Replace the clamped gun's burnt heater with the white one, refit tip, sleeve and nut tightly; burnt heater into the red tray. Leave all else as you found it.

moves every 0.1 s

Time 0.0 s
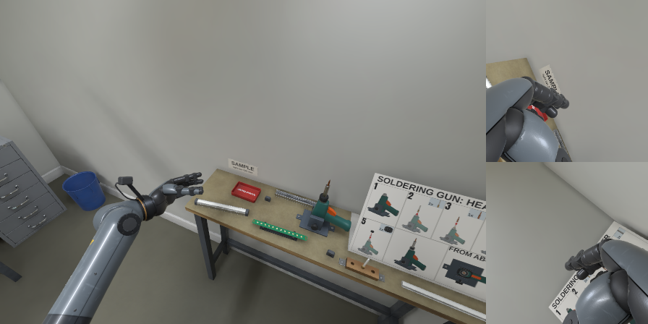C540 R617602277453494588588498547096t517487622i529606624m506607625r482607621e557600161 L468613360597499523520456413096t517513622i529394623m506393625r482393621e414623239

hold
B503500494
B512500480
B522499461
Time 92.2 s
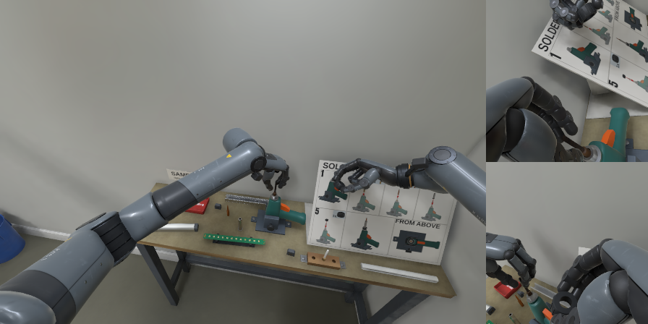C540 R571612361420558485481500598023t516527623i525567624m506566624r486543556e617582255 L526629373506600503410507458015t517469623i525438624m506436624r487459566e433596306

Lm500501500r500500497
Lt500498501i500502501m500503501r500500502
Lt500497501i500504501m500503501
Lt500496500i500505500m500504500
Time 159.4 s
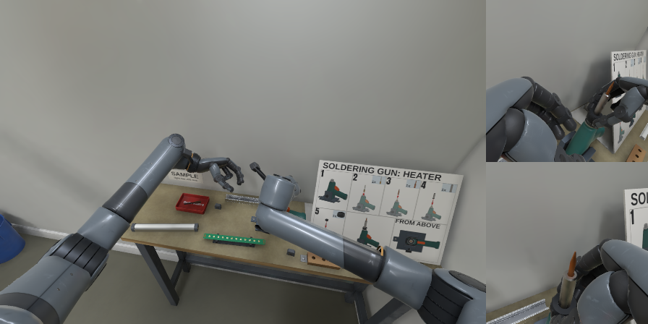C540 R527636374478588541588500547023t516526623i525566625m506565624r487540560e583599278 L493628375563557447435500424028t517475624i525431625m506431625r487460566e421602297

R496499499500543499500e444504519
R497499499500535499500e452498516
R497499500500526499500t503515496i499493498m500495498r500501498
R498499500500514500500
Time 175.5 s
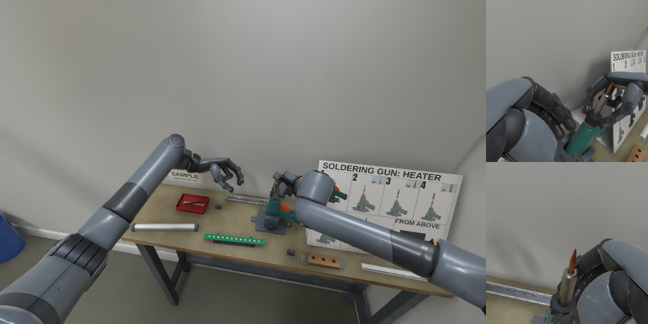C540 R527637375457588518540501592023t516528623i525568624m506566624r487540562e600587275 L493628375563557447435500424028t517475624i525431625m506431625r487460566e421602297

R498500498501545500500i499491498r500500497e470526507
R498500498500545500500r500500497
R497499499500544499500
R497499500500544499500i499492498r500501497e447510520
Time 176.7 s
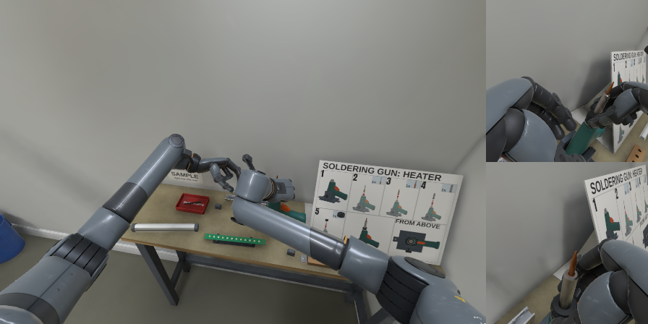C540 R527636374490588546598500522028t515524623i526569624m506568624r487541558e569598284 L494628375563557447435500424028t517475624i525431625m506431625r487460566e421602297

R503501501500463500500t500498500 L500500500
R503500500500459500500e552491484
R503500500500457500500
R502500501500457501500t501500500m500501500r500499502
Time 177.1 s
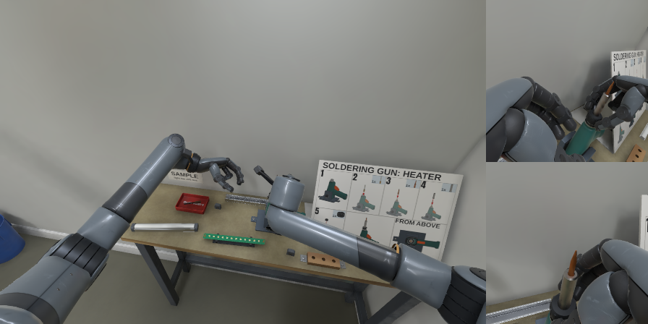C540 R527636375466589532568499573032t515522623i526571624m506570624r487541558e589595278 L493628375563557447435500424028t517475624i525431625m506431625r487460566e421602297

R501500502499458501500r500499504e534478489
R501500503499458501500r500499505
R501500503500459501500t501500500r500500505
R501499502500466501500r500500504
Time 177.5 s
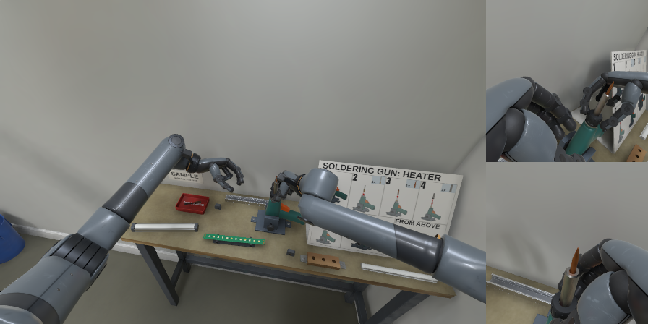C540 R527637375454589507515500599032t516522623i526571624m506571624r487540564e601585275 L493628375563557447435500424028t517475624i525431625m506431625r487460566e421602297

R501498502500475501500t501503500i500498500m500498500r500500503
R501499502500484501500t500505500i500496500m500495500
R501499501500491500500
R501499501500495500500t500501500i500496500m500495500e500490504
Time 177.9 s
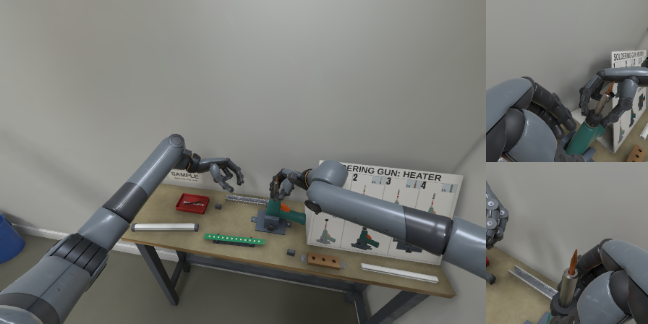C540 R527637375454588496493500600026t517525624i525568625m506567625r487540566e602577278 L493628375563557447435500424028t517475624i525431625m506431625r487460566e421602297

R501499500500499500500t500503500i500499500m500499500
R501499499500508500500t501509498i500497499m500497499r500500498
R500500498500518500500t501516495i500494498m500495497r500500497
R499500497500530500500t502517495i499493498m500494497r500500497
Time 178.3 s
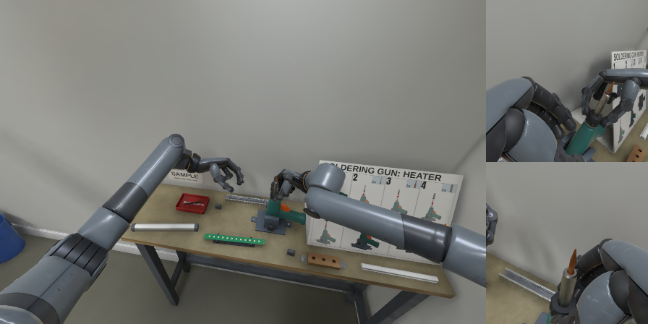C540 R528637375454589504511501599023t516527623i525567624m506566624r487540564e602579277 L493628375563557447435500424028t517475624i525431625m506431625r487460566e421602297

R498500497500539500500t502517495i499491498m500492497r500500497e488534492
R498499497501544500500t502516496r500500497
R498499498501544500500r500500497e470525507 L500500500
R497499498500544500500t503516496r500500497
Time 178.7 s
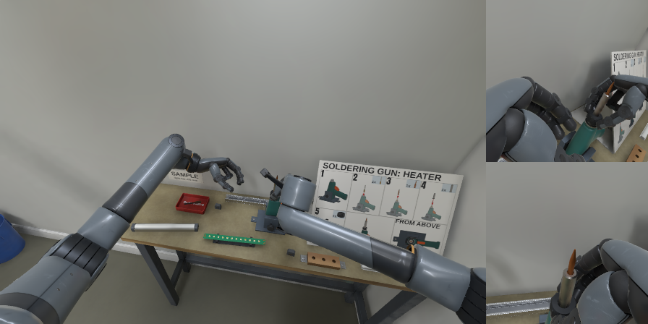C540 R527637374465588532568501573023t515526623i525566624m506565624r487540560e594593276 L493628375563557447435500424028t517475624i525431625m506431625r487460566e421602297

R497499498500544499500
R497499499500544499500m500493498r500501498e448511520
R497499500500543499500
R497499500500536499500
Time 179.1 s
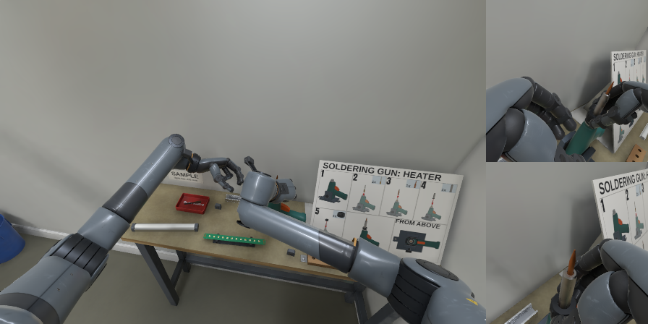C540 R527637374491588546598501518023t515526623i525566624m506565624r487541558e573598283 L494628375563557447435500424028t517475624i525431625m506431625r487460566e421602297

R498499500500526499500t504518495i499493498r500501499
R499499500500513499500
hold
hold
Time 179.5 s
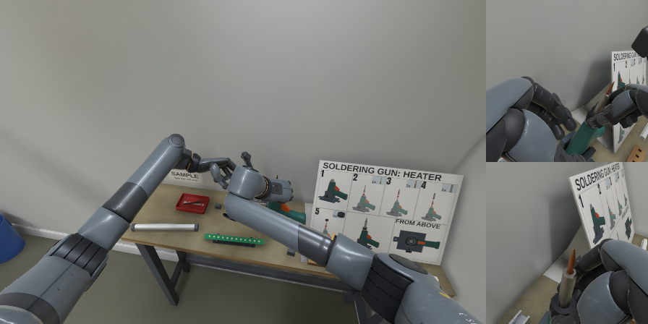C540 R527637374499588547600500501023t516526623i525566624m506565624r487542557e563598285 L493628375563557447435500424028t517475624i525431625m506431625r487460566e421602297

R501499501t503513497i500494499m500495498r500501499
R501499501499497500500t501505499i500498499m500498499r500501500
R501499501499490500500t500499500i500501500m500501500r500499500e516498499
R502500501500481500500t500499500i500501500m500501500r500499501
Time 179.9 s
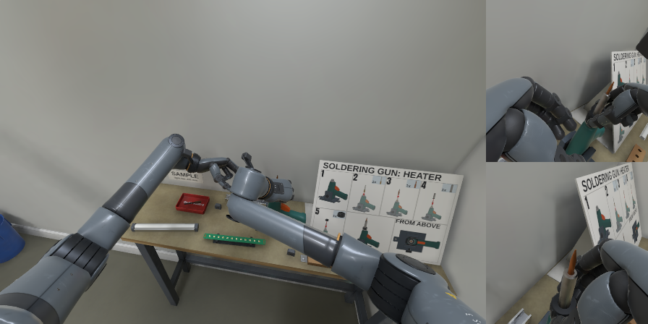C540 R527636374495588547599500511026t516525623i525568625m506566625r487542557e566598285 L494628375563557447435500424028t517475624i525431625m506431625r487460566e421602297

R503500501500471500500t500498500i500502500m500502500
R504500501500463500500t500498500i500503500m500502500e550495485
R503500501500458501500t500498500m500503500e552490483
R502500501499457501500m500502500
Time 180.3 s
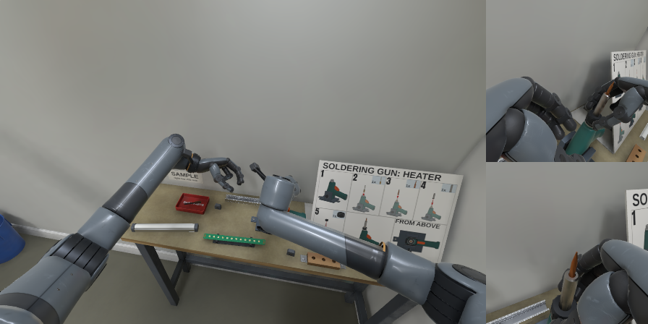C540 R527637375471588537579500562031t516522624i526570625m506569625r487542558e585596280 L493628375563557447435500424028t517475624i525431625m506431625r487460566e421602297

R502501501499458500500 L500500500
R502500502500458500500m500502500r500499503e535478489
R501500502500457501500t501501500r500499505
R501500502499459501500m500501500r500499506
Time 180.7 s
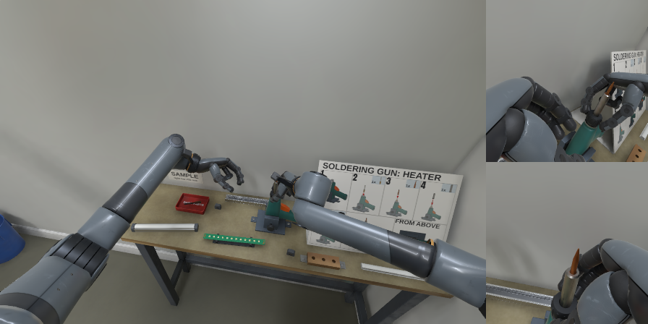C540 R527637375456589513528500596032t516522624i526571625m506571625r487541561e599587275 L493628375563557447435500424028t517475624i525431625m506431625r487460566e421602297

R502499503500467501500i500501500r500499505
R502498503500475501500t501503500i500498500m500497500r500500504
R501499502500484501500t500505500i500495500m500495500
R500499501500491501500t500505500m500495500
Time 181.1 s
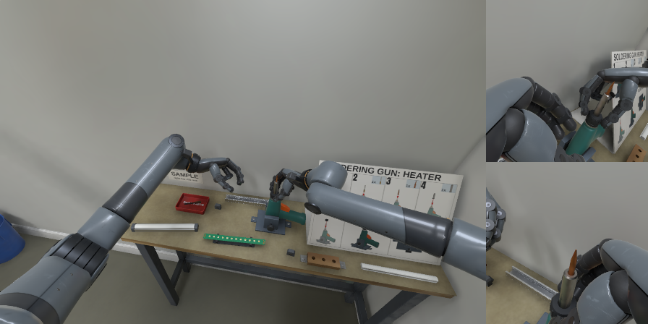C540 R527637375453588498495500600027t517525624i525568625m506568625r487540566e602577278 L493628375563557447435500424028t517475624i525431625m506431625r487460566e421602297

R501500500500495500500t500499500i500495500m500495500e500490504
Rt500504499i500498499m500499499
R501500499500508500500t501510497i500496498m500496498r500500498
R500500497499518500500t501517496i499493498m500494498r500500497
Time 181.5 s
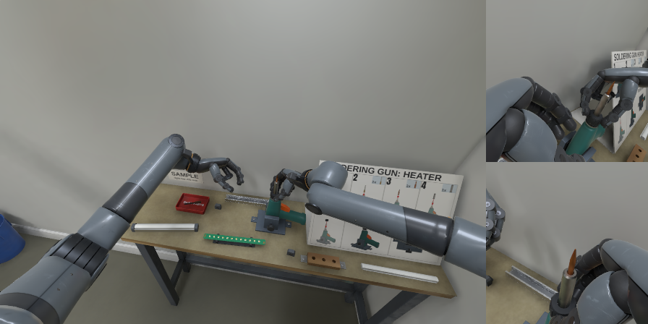C540 R528637375453588500501501600024t517526623i525567624m506566624r487541565e602576278 L493628375563557447435500424028t517475624i525431625m506431625r487460566e421602297

R499500497500530500500t502517496i499492498m500494498
R499500497500539499500i499491498m500493497r500500497
R498500497501544500500r500500497e479532499
R498500498501545500500 L500500500
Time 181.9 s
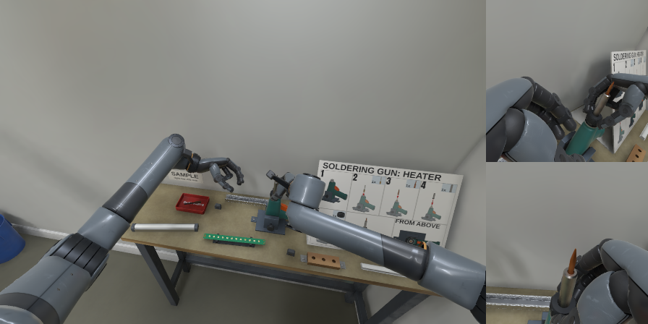C540 R527637375461588526555500583023t516527623i525567624m506565624r487541561e597590275 L493628375563557447435500424028t517475624i525431625m506431625r487460566e421602297

R498499498501544500500t502516496r500500497
R497499499500544499500e455515517
R497500499500544499500
R497500500500543499500t503517495m500494498r500501498
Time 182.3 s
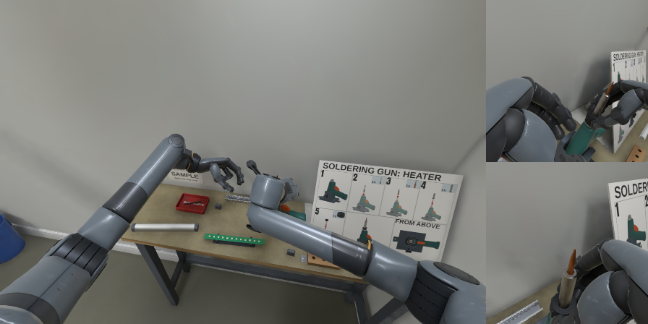C540 R527637374484588545594501533023t515526623i525566624m506565624r487541559e579597281 L494628375563557447435500424028t517475624i525431625m506431625r487460566e421602297

R497499500500536499500e451500515
R498499500500526499500t503513497i500494499m500496499
Rt501504499i500498499m500498499r500499501
R501499501499501500500t500499500i500500499m500500499
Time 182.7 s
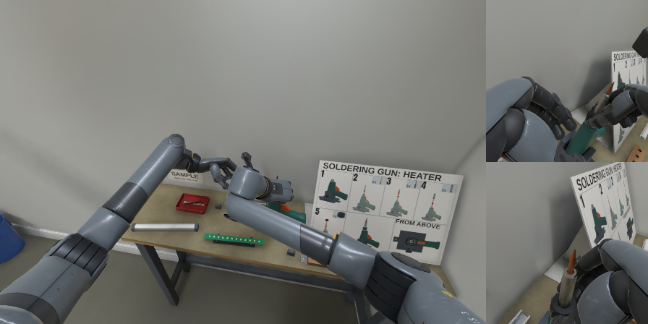C540 R527637374499588547600500503025t515526623i525567624m506566624r487541558e564598285 L494628375563557447435500424028t517475624i525431625m506431625r487460566e421602297

R502500501499491500500t500499500i500501500m500501500
R502500501500482500500t500499500i500502500m500502500
R503500501500471500500t500498500i500503500m500503500
R503500501500463500500t500498500e550494486 L500500500
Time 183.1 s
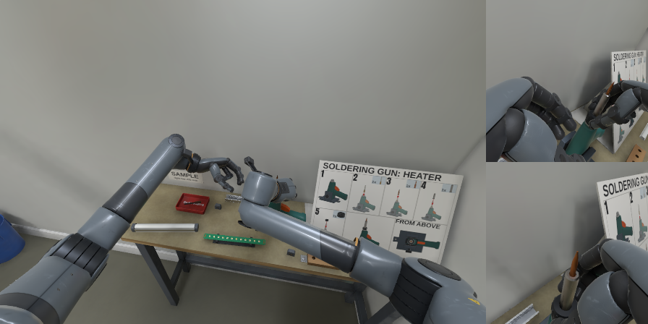C540 R527637375484588544594500535030t515523623i526569624m506568624r487540559e574598283 L494628375563557447435500424028t517475624i525431625m506431625r487460566e422602297

R503500500500459500500
R503500500499458500500
R502501501499457501500e542483485
R501500502500457501500t501500500m500501500r500500503
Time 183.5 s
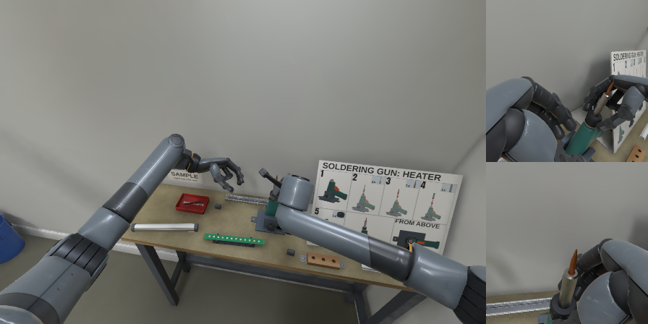C540 R527637375462589526556500583032t515522623i526570624m506569624r487540559e593592277 L493628375563557447435500424028t517475624i525431625m506431625r487460566e421602297

R501500503500457501500m500501501r500500505
R501500503500459501500t501500500i500501501m500501501r500500506e519468503
R502498503500467501500r500500505
R502498502500476501500t501503500i500499500m500498500
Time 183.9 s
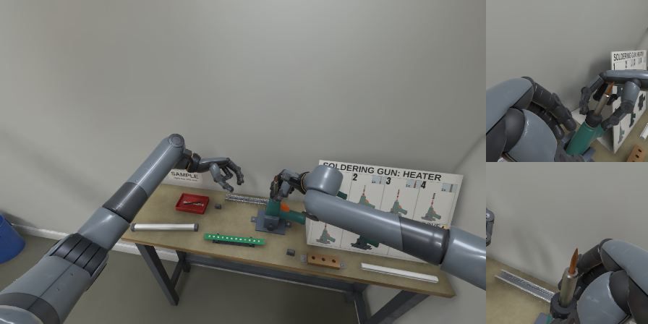C540 R527637375454589502505500600033t516522623i526571625m506570625r487540566e602580277 L493628375563557447435500424028t517475624i525431625m506431625r487460566e421602297

R501499501500484501500t501505500i499494500m500495500
R501498501500491501500m500495500
R501499501500495500500t500504500i499495500m500495500
Rt500504499i500498499m500499499
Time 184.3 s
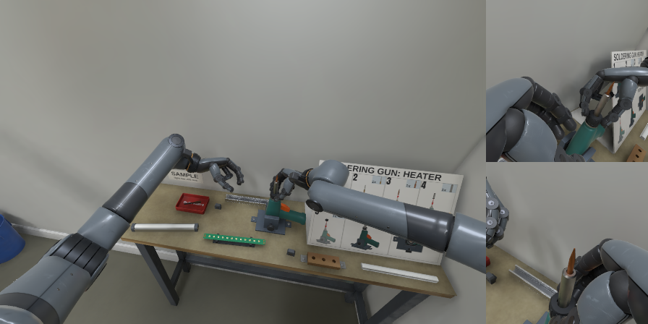C540 R528637375453588496492500600025t517525624i525567625m506566625r487540566e602575279 L493628375563557447435500424028t517475624i525431625m506431625r487460566e421602297

R500500499500508500500t501510497i500495498m500497498r500500498
R499500498500519500500t501517495i499492497m500494497r500500497
R499500497500530500500
R499500497500539500500t502516496i499492498m500493498r500500497e488532493
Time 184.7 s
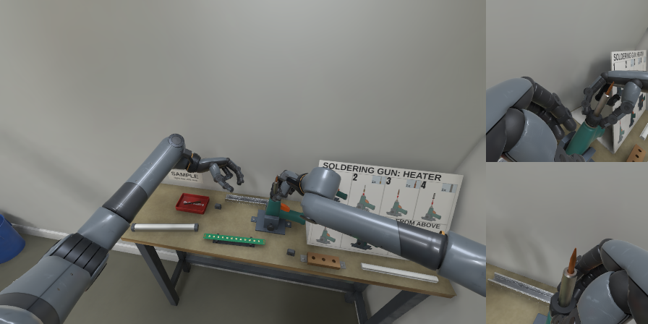C540 R527637375455588511525501597023t516527623i525567624m506566624r487540563e601583276 L493628375563557447435500424028t517475624i525431625m506431625r487460566e421602297

R498499497500544500500i499491498r500500497
R498499498501545500500
R498499498501544499500t503516496r500500497e463521513
R497499499500544499500
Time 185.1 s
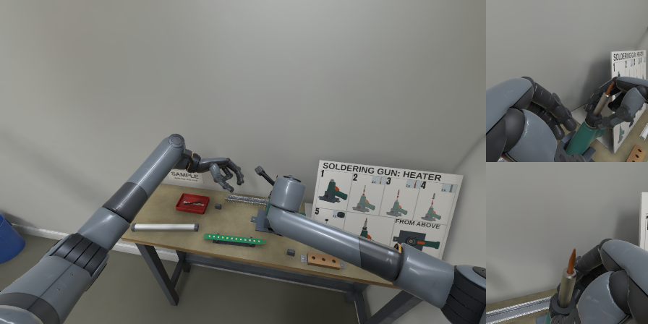C540 R527637374471588537579500561023t515526623i525566625m506565624r487540560e590594278 L493628375563557447435500424028t517475624i525431625m506431625r487460566e421602297

R497499499500545499500
R497499500500544499500t504517496i499493498r500501498e444506519
R497499500500536499500
R498499500500526499500
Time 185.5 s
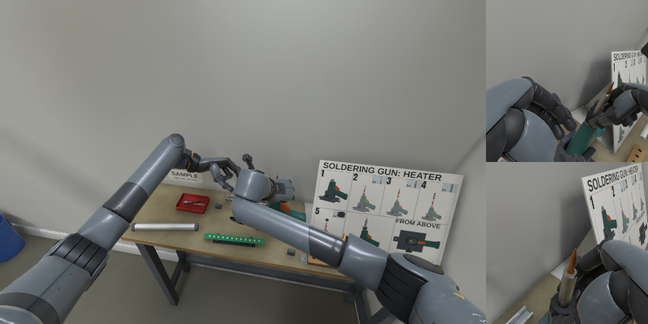C540 R527637374496589546600500509023t516526623i525566625m506565624r487541558e569597285 L494628375563557447435500424028t517475624i525431625m506431625r487460566e422602297

R500499501500514499500r500501499
hold
R501499501
hold
Rt503513497i499494498m500495498
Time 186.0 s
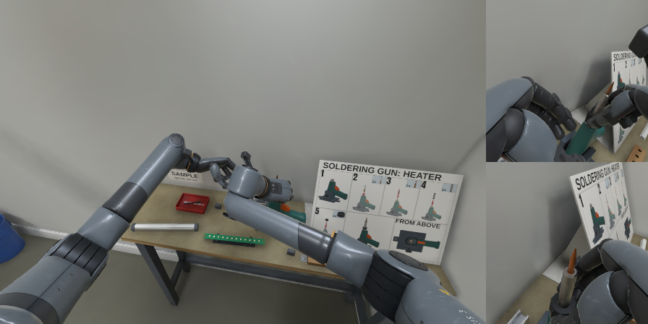C540 R527637374500589546600500501023t516526623i525566625m506565624r487542557e563597286 L493628375563557447435500424028t517475624i525431625m506431625r487460566e421602297

R501499501501499500500t501504499i500498499m500498499
R501499501501497500500t500499500i500501500m500501500
R502500501500490500500t500499500i500501500m500501500
R502500501499481500500t500499500i500502500m500502500
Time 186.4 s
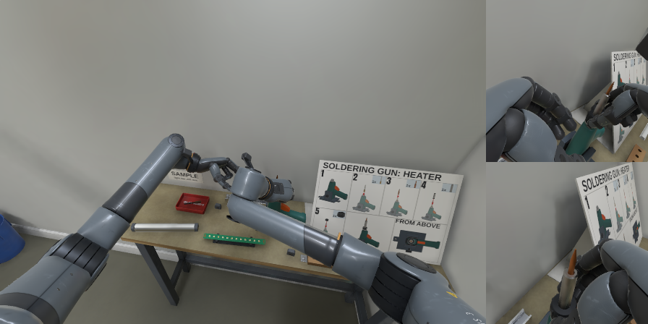C540 R527637374495588546599500512027t516524624i525568624m506567624r487542557e566598285 L493628375563557447435500424028t517475624i525431625m506431625r487460566e421602297

R503500501500471500500t500498500i500503500m500503500e541497490
R504500501500463501500t500498500m500503500
R504500500499459501500t500498500i500502500
R503500501500458500500e548485484
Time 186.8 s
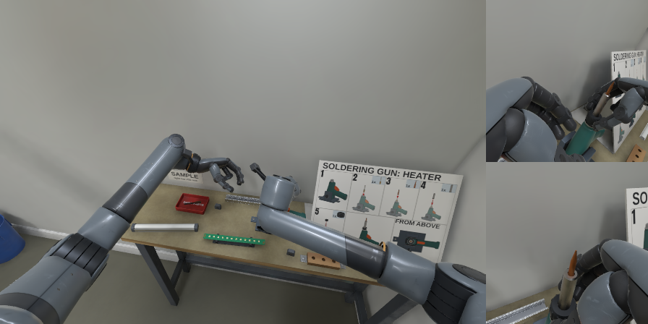C540 R527637375472589537579500562032t516522624i526571624m506570624r487542557e585596280 L493628375563557447435500424028t517475624i525431625m506431625r487460566e421602297

R502500502500458501500
R501500502500458501500t501501500m500501500r500499504
R501500502500457501500r500499505
R502500503500459501500m500501500r500499505e519467503
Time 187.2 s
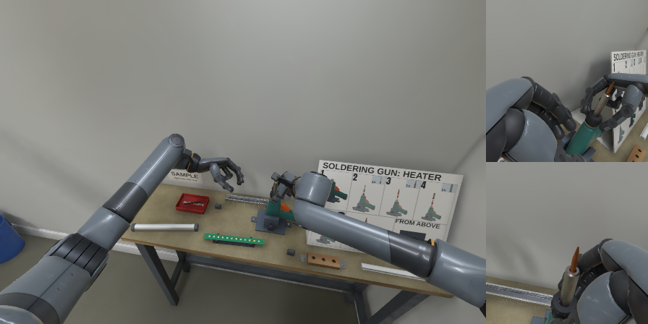C540 R527637375456589512527500596032t516522623i526571624m506571624r487541561e599587275 L493628375563557447435500424028t517475624i525431625m506431625r487460566e421602297

R502498503500467501500r500499505
R501498503500476501500t500503500i500498500m500497500r500499505
R500499502500484501500t500505500i500496500m500495500
R501498502500491500500i500496500
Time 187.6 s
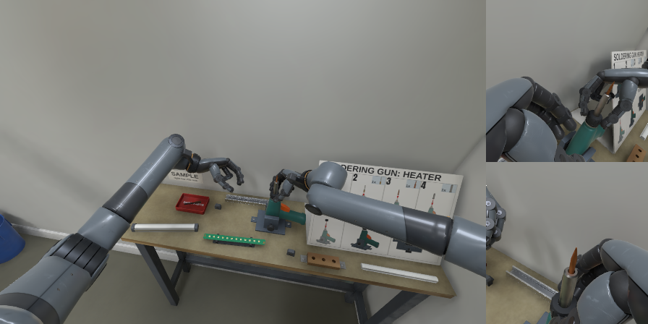C540 R527637375453588498495500600027t516525624i525568625m506567625r487540566e602576278 L493628375563557447435500424028t517475624i525431625m506431625r487460566e421602297

R501499500500495500500t500499500i500496500m500495500
R501499500500499500500t500501500i500501500m500499500
R501500499500508500500t501507499i500497500m500498499r500500499
R500500498499518500500t501515497i500494499m500495498r500500497
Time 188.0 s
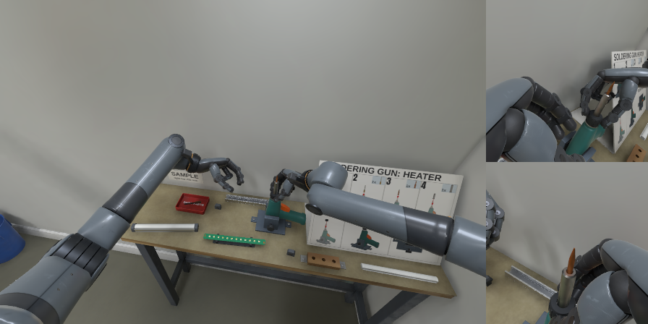C540 R528637375453588500501501600025t517526624i525567625m506566624r487540566e602576278 L493628375563557447435500424028t517475624i525431625m506431625r487460566e421602297

R499500497500530500500t502518495i499492498m500493497
R498500497500539499500m500492497r500500497e488535492
R498500497501544500500t503517495i499490497m500491497r500500497
R497500498501545500500r500500497e471526507
